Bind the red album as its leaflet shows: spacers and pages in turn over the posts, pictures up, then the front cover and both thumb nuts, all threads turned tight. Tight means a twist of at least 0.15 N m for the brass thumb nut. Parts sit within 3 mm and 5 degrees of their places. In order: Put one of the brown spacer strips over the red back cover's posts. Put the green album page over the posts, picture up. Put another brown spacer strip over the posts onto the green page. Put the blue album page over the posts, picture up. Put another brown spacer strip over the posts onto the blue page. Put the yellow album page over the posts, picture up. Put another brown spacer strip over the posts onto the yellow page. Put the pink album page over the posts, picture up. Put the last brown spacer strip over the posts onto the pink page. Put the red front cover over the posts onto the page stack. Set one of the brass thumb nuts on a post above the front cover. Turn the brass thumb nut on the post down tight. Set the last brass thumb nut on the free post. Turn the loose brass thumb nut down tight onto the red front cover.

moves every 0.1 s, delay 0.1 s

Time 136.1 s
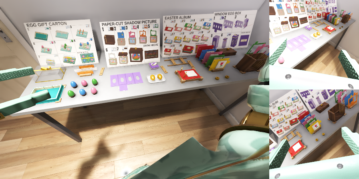C550 R642520314526548584594509466110e570484309 L445549295565526571574500432110e398594216 E472550

hold
L497505501499501501500
L491514504498503504500
L484524508496506506500
R500499499 L479532510495508508500
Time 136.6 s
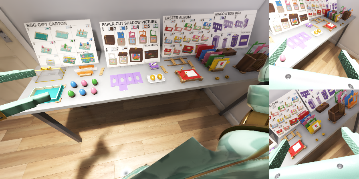C550 R642521314526548584594509466110e570485309 L441554297567531567570502429110e396592214 E472550

L476537511494508510500
L474539512493508511500e489487498
L474539512493508510500e491487502
L475538511494509510500e491486505
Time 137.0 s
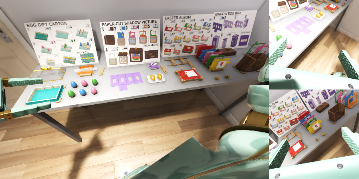C550 R642520314526548584594509466110e570484309 L431571302570547555560504420110e392587213 E472550

L479532509495507509500
L484524507496505507500
L490514504497503504500
L496505501499501502500
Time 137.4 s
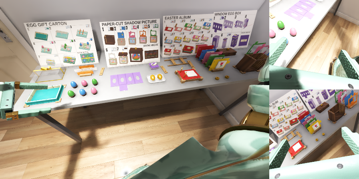C550 R642520314526548584594509466110e570484309 L424582305569556546552504415110e389583215 E472550

hold
hold
hold
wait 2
B502499498
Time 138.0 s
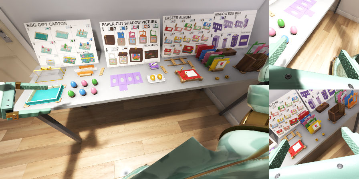C550 R642520314526548584594509466110e570484309 L424582305569557546553505415110e389583215 E472550

B506497495
B509495491
B513493488
B516491485
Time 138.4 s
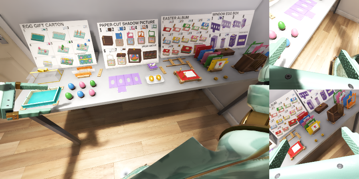C550 R642520314526548584594509466110e570485309 L424582305569556546553505415110e389583215 E472550

B519490483
L500500500 B522488480
B525487478
B527485475
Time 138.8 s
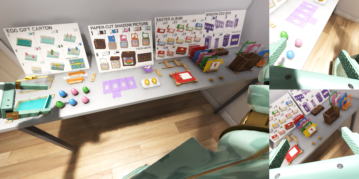C550 R642520314526548584594509466110e570484309 L424582305569556546553505415110e389583215 E472550

B528484474
B528484474
B529484473
B529485473
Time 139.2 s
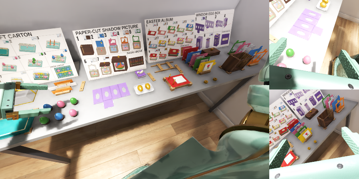C550 R642520314526548584594509466110e570484309 L424582305569557546553505415110e389583215 E472550

B528485474
B527485475
B525486477
B523487479
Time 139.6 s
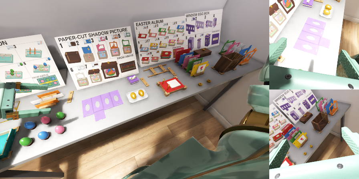C550 R642521313526548584594509466110e570484309 L424582305569557546553505415110e389583215 E472550

B521488481
B519490483
B515492486
B512494489
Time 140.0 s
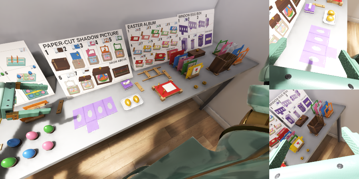C550 R642521313526548584594509466110e570484309 L424582305569557546553505415110e389583214 E472550

B508496493
B504498496
hold
hold
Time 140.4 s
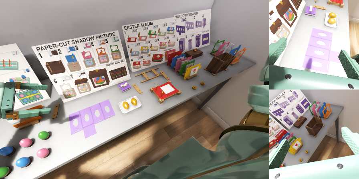C550 R642520314526548584594509466110e570484309 L424582305569557546553505415110e389583215 E472550

hold
hold
E503499
E520491
E550477
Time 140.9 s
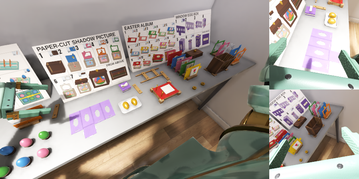C550 R644521311527548583593509464110e571485308 L425582306570557544551505414110e389583217 E473549

E585460
E613447
E628441
E626442
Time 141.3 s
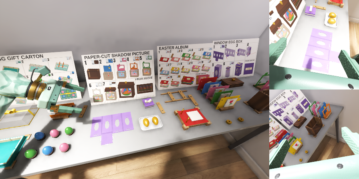C539 R665525247559548565571509430110e597489273 L463586330582557513512505401110e394587263 E497538

E607451
E573466
hold
hold
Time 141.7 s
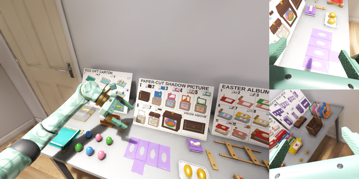C529 R661529186579548539540509409110e607493235 L504590338580557482475505403110e415591301 E519528

hold
hold
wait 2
L499501501
L498508506501502503500
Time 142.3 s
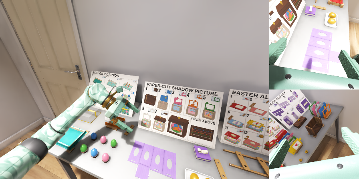C528 R660529183579548538538509408110e608493233 L505591338580557480473505404110e416591303 E520528

L496518512502504505500
L494527520502506508500
L492535525503508510500
L491538528503509512500
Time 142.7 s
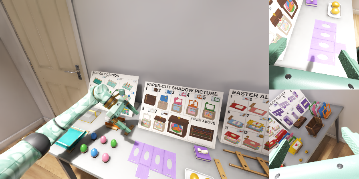C528 R660529183579548538538509408110e608493233 L503602346572565475464504407110e419587307 E520528

L490538529503509512500
L490537528504508512500
L491535526504508511500
L493528521503506509500
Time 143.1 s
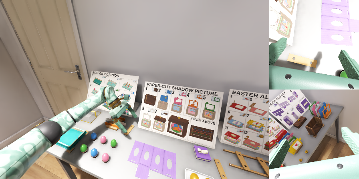C528 R660529183579548538538509408110e608493233 L499618358556577470452501413110e428580314 E520528

L495520516503504507500
L497510508502502504500
hold
L500500500
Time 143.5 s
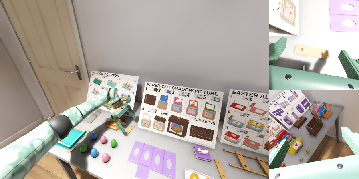C528 R660529183579548538538509408110e608493233 L498623362550581469448500415110e433578316 E520528

hold
hold
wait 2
L500507499500500500495
L501515498500500500491
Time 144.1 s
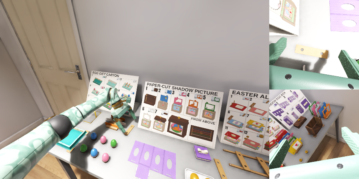C528 R660529183579548538538509408110e608493233 L498624362550581470448500414105e434578316 E520528

L502520497
L501519498
L500515499
L500510499
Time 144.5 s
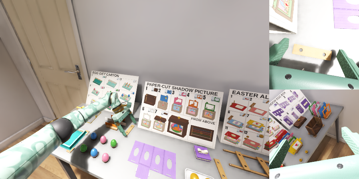C528 R660529183579548538538509408110e608493233 L498632361550581469448500414101e435581315 E520528

hold
L500501500
L500500500500500500495
hold
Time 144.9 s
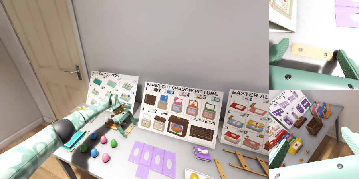C528 R660529183579548538538509408110e608493233 L498634361550581469448500414096e436582315 E520528

hold
L500500500500500500460
L500500500500500500460
L500500499500500500490
